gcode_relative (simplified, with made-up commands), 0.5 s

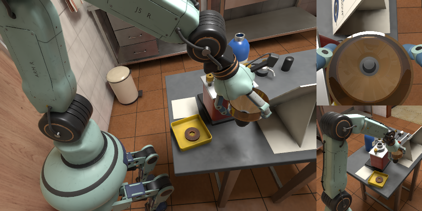R 443 -224 185, 41 -19 -89, -77 -60 -23, 91, tips 0 -54 146, 46 28 147, -45 26 147. Base. Camera 150 -438 583, 15 66 -73, 89 -41 -20

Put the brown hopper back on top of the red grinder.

G91 G1 X16.6 Y47.5 Z99.3 A-0.2 B0.0 C5.4 S76.1
